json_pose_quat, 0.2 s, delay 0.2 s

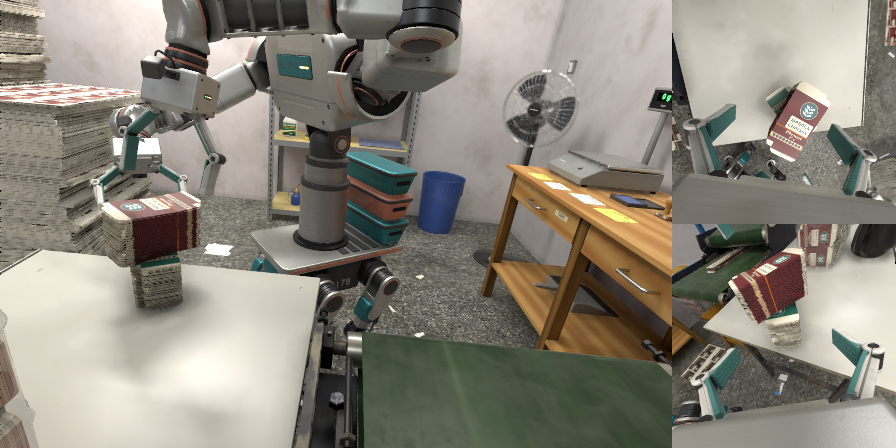R 590 183 105, 6 86 -50, 100 -7 0, 144. L 576 380 212, 24 6 -97, 62 -78 10, 144. Camera 673 1030 413, -52 -76 -38, -84 53 9
{"right": {"position": [0.590, 0.183, 0.105], "rotation": [0.341, -0.633, -0.591, -0.366], "gripper": 0.144}, "left": {"position": [0.576, 0.380, 0.212], "rotation": [0.011, 0.934, 0.334, 0.127], "gripper": 0.144}}

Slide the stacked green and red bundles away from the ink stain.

{"right": {"position": [0.589, 0.180, 0.108], "rotation": [0.342, -0.632, -0.592, -0.365]}, "left": {"position": [0.589, 0.427, 0.197], "rotation": [0.054, 0.877, 0.477, 0.027]}}
